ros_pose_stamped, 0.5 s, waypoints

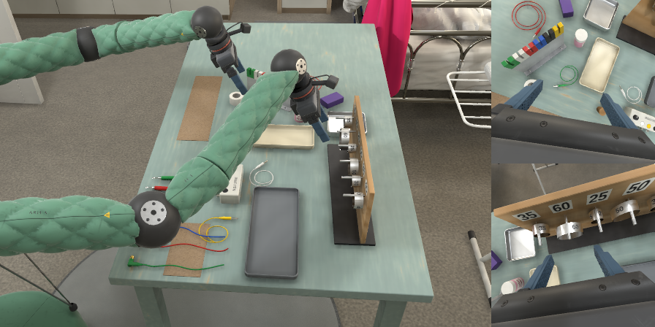R 1069 -11 148, 45 -15 -88, -32 -95 0, 76. L 909 256 167, 42 -7 -91, -16 -99 0, 110. Base. Camera 638 -993 978, 16 73 -67, 97 -24 -4
right_pose: {position: {x: 1.0695, y: -0.0109, z: 0.1480}, orientation: {x: 0.957, y: -0.156, z: 0.240, w: 0.039}}
right_gripper: {position: 0.0761}
left_pose: {position: {x: 0.9093, y: 0.2564, z: 0.1668}, orientation: {x: 0.973, y: -0.081, z: 0.215, w: 0.019}}
left_gripper: {position: 0.1099}
base: {forward: 0.0000, left: 0.0000, turn_left: 0.000}

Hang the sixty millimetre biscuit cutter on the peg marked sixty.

right_pose: {position: {x: 1.0206, y: 0.0055, z: 0.2149}, orientation: {x: 0.958, y: -0.157, z: 0.236, w: 0.039}}
right_gripper: {position: 0.1100}
left_pose: {position: {x: 0.9094, y: 0.2567, z: 0.1665}, orientation: {x: 0.973, y: -0.081, z: 0.215, w: 0.019}}
